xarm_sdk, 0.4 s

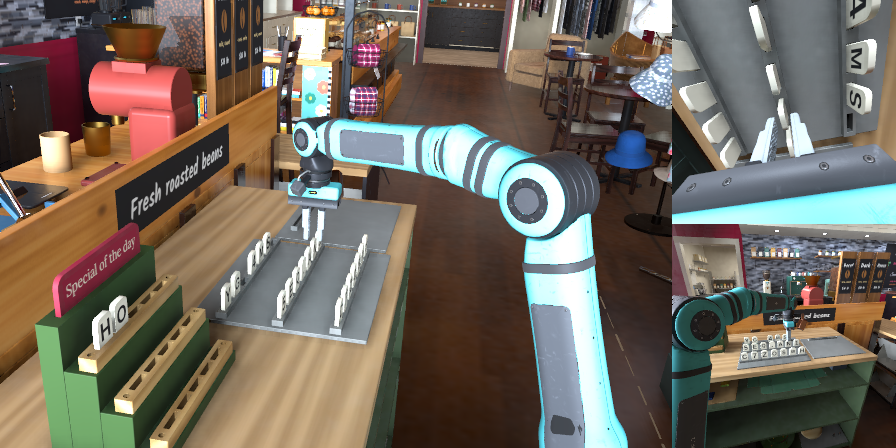R 766 -173 76, 0 0 -100, 91 41 0, 20. Base. Camera -20 912 624, 52 -77 -36, -82 -57 5
arm.set_servo_cartesian([765.8, -172.9, 76.0, 180.0, 0.0, 114.0])
arm.set_gripper_position(153)
base.move(0.0, 0.0, 0.0)

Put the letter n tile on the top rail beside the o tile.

arm.set_servo_cartesian([766.6, -172.7, 59.6, 180.1, -0.1, 114.0])
